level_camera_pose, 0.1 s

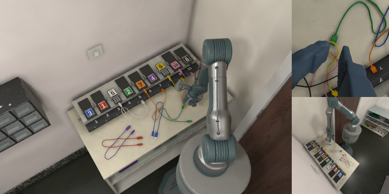R 202 1503 787, -24 97 11, -93 -26 27, 20. Base. Camera 2403, -3 88 48, 100 3 0
R550876447476597511407474527020 B500500500

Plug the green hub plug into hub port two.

R550879446477597508407476529020
